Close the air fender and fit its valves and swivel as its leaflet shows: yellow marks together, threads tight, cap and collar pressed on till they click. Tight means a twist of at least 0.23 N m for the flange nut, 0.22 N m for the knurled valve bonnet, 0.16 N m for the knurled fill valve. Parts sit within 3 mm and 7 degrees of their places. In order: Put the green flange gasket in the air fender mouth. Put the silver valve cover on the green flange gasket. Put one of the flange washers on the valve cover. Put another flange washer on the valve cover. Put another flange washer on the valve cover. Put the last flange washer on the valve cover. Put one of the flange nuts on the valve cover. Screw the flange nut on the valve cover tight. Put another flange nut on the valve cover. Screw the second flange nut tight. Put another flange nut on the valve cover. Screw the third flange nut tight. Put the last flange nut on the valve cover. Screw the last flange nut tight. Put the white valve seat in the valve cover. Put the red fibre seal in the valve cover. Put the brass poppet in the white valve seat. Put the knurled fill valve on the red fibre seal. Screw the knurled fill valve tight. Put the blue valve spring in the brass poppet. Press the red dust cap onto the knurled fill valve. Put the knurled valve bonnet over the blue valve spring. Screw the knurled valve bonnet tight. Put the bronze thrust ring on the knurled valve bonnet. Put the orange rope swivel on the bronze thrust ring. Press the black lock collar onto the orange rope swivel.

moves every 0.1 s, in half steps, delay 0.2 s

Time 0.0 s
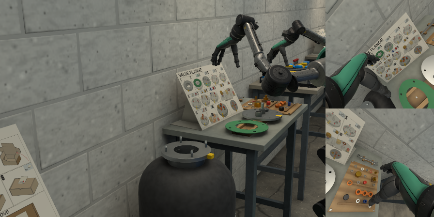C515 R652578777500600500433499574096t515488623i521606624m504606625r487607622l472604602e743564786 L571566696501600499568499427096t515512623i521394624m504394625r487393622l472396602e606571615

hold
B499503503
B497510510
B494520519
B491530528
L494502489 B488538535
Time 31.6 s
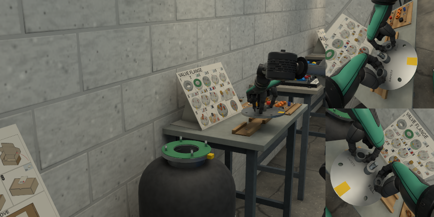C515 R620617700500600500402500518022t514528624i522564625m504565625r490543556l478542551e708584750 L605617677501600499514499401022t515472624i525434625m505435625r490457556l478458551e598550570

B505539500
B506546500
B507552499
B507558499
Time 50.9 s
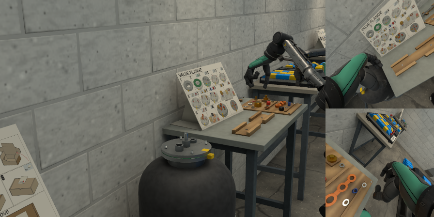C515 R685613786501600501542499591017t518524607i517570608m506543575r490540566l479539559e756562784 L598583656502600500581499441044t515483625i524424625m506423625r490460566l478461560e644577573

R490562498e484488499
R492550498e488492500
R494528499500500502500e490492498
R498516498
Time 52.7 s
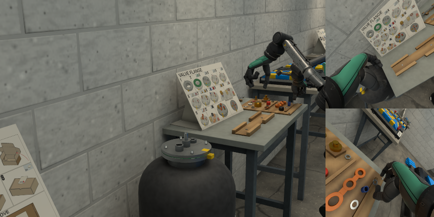C515 R682634787500600500541500591017t518524607i517570608m506543575r490540566l479539559e751562784 L598583656502600500581499441044t515483625i524424625m506423625r490460566l478461560e644577573

hold
R500504500
Rt499500500
hold
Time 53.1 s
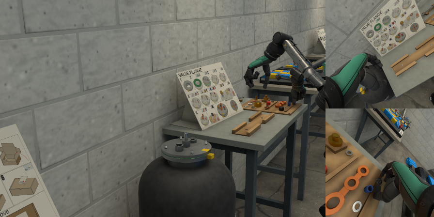C515 R682639787500600501541499591017t518524607i517570607m506543575r490540566l479539559e750565784 L598583656502600500581499441044t515483625i524424625m506423625r490460566l478461560e644577573

R500502500t500503500i500498501
Rt500505500i500496501
hold
Ri500495500
Ri500495500
Rt500501500
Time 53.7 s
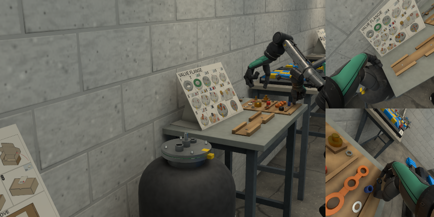C515 R682639788500600501541499591011t517528606i517567607m506543574r490540566l479539559e750565784 L598583656502600500581499441044t515483625i524424625m506423625r490460566l478461560e644577573

Rt500502500i500496501
Rt500503500i500496501
Rt500503500i500496500
Rt500504500i500495500
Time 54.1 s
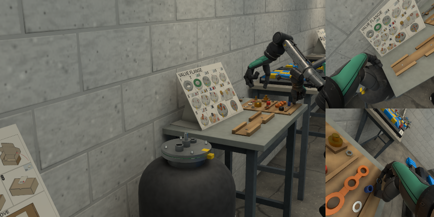C515 R682639788500600501541499591007t517530606i518562607m506543574r490540566l479539559e750565784 L598583656502600500581499441044t515483625i524424625m506423625r490460566l478461560e644577573

Rt500501499i500498499m500500499
Rt501503498i501496498m500500497r500501498l500500498
Rt501504497i501495497r500500497l501500497
Rt501505498m500500497
R500500500m500500497r500500497l501501497
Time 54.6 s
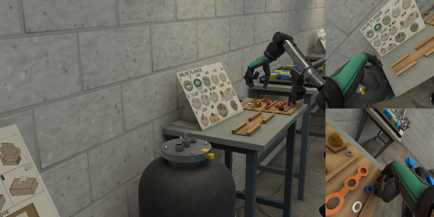C515 R682639788500600501541499591006t517531607i518561608m506543572r490540565l479539558e750565784 L598583656502600500581499441044t515483625i524424625m506423625r490460566l478461560e644577573

R500492500m500500497r500500497
R500478500
R500458500m500500497r500500497l500500498
R497442495500504500500
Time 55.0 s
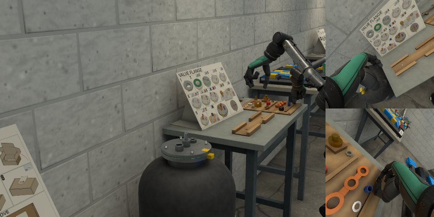C515 R682638788500600500541500591006t518531607i518561608m506543569r490540561l479540555e750565784 L598583656502600500581499442044t515483625i524424625m506423625r490460566l478461560e644577573

R482434478500520500500m500500497r500500497l500500498e473464495
R465432458500536500500e434448483
R451440439500552498500m500500497r500501498l500501498e403438466
R443450429500562498500e389438451
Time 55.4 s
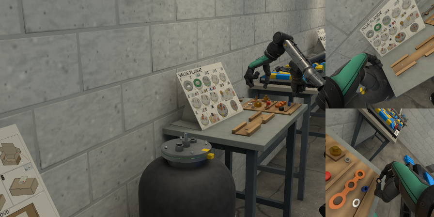C515 R680627785499600500549500587006t518531607i518561608m506543566r491540559l479540553e749560784 L598583656501600500581499442044t515483625i524424625m506423625r490460566l478461560e644577573

R441458427500564498500e393444442
R446464432500560500500i501495498m500502499r499501499l500501499e410456441
R458468447500548500500e433464448
R471476462500536500500e456478463
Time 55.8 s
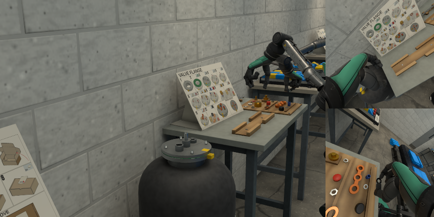C515 R669617771500600501580499559006t518531607i518561607m506543563r491541557l479541551e728548775 L598584656502600500581499442044t515483625i524424625m506423625r490460566l478461560e644577573

R485488481500520500500t500505497r500502499e477494481
R495498493
hold
hold
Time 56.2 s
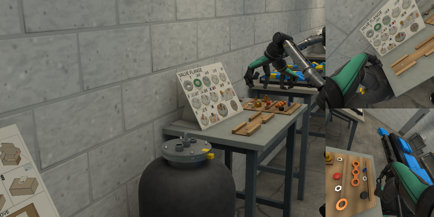C515 R663613764501600501591499540007t518531607i518561608m506545563r490542556l478542551e718543767 L598583656502600500581499442044t515483625i524424625m506423625r490460566l478461560e644577573

hold
hold
B500501500
B500504502
B501509504
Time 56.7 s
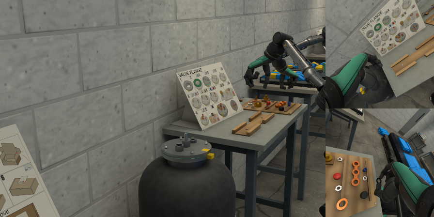C515 R663613764500600501591499541007t518531607i518561608m506545563r490543556l478542551e718543767 L598583656502600500581499441044t515483625i524424625m506423625r490460566l478461560e644577573

B502515506
R496498497500500500500 B502521508
B502526510
B502531512
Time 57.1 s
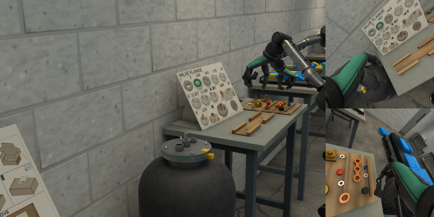C515 R659613761500600501591499542007t518531607i518561608m506545563r490543556l478542551e714543765 L595583652501600500582499443044t515483625i524424625m506423625r490460566l478461560e642577570

B503535514
B503540516
B503544518
B503548519
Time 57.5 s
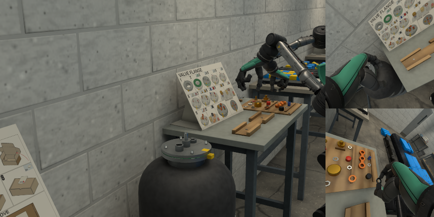C515 R645613749500600501589500545007t518531607i518561608m506545563r490543556l478542551e702543757 L585583638501600500584499446044t515483625i524424625m506423625r490460566l478461560e636577559

B504551520
B504555522
B504558523
B504560524
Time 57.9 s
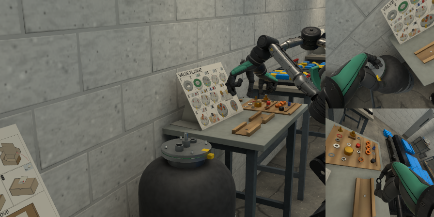C515 R625613731500600501587500550007t518531607i518561608m506545563r490543556l478542551e682543742 L572583617501600500587499450044t515483625i524424625m506423625r490460566l478461560e627577542

B505562525
B505564526
B505565526
B504566526
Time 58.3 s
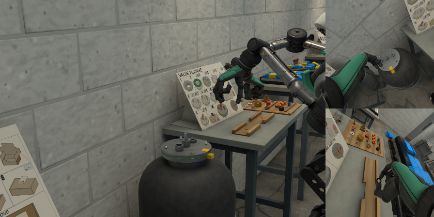C515 R601613707500600501583500556007t518531607i518561608m506545563r490543556l478542551e658543723 L556583589501600500590499457044t515483625i524424625m506423625r490460566l478461560e617577519

B504567526
B504566526
B505565526
B505565526
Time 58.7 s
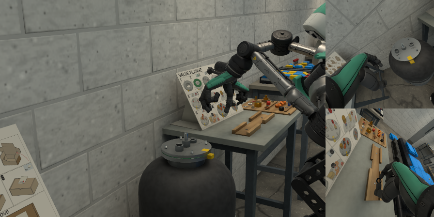C515 R578613679500600501578499562007t518531607i518561608m506545563r490543556l478542551e633543699 L542583558502600500593499464044t515483625i524424625m506423625r490460566l478461560e608577493

B505564525
B504561525
B504558524
B504556522
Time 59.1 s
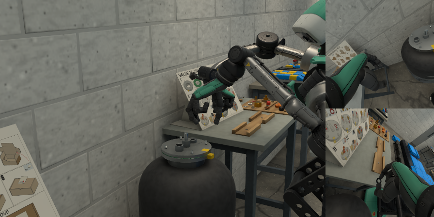C515 R557613651500600501574499568007t518531607i518561608m506545563r490543556l478542551e610543674 L530583527502600501596499470044t515483625i524424625m506423625r490460566l478461560e601577466

B504553521
B503550520
B503546518
B503542516
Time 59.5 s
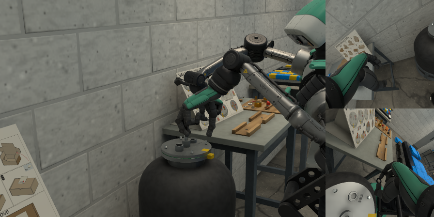C515 R541613624500600501569499572007t518531607i518561608m506545563r490543556l478542551e592543651 L522583499501600501597499477044t515483625i524424625m506423625r490460566l478461560e596577443

B503537515
B503533514
B503528511
B502523509
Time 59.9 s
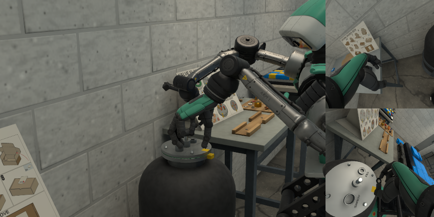C515 R530613605500600501566499575007t518531607i518561608m506545563r490543556l478542551e580543633 L517583479501600501598499481044t515483625i524424625m506423625r490460566l478461560e594577425

B501518507
B501512505
B501507503
hold
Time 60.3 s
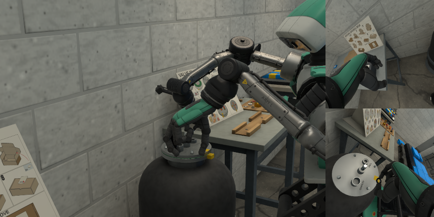C515 R525613594500600501564499577007t518531607i518561608m506545563r490543556l478542551e573543622 L515583468501600501599499484044t515483625i524424625m506423625r490460566l478461560e593577415

hold
hold
hold
hold
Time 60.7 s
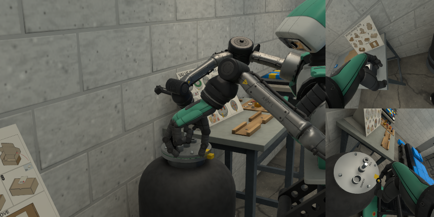C515 R524613593500600501563499577007t518531607i518561608m506545563r490543556l478542551e572543620 L514583467501600501599499484044t515483625i524424625m506423625r490460566l478461560e593577413

hold
R500500500
hold
hold
hold
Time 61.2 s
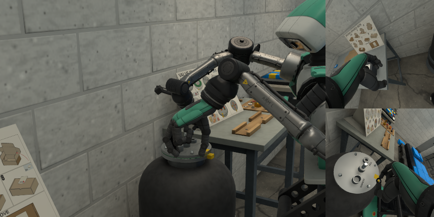C515 R524613593500600501563499577007t518531607i518561608m506545563r490543556l478542551e572543620 L514583467501600501599499484044t515483625i524424625m506423625r490460566l478461560e593577413

R500522498
R500544498t499504498i501494498
R498562498
R499564496
R501552496
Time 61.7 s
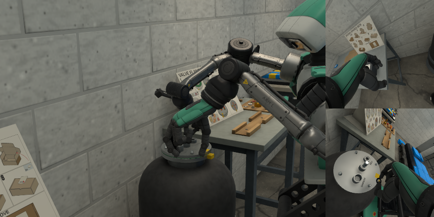C515 R524617592500600501563499577007t518531607i518561608m506545563r490543556l478542551e571545620 L515583467501600501599499484044t515483625i524424625m506423625r490460566l478461560e593577413

R500532498
R500516500
R500510500
hold
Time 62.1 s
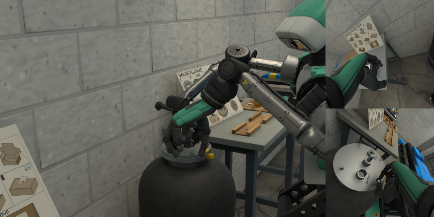C515 R524628592500600501563499577007t517531607i518561609m506545563r490543556l478542551e569551619 L514583467501600501599499484044t515483625i524424625m506423625r490460566l478461560e593577413

R500502500
hold
hold
hold
R502508500
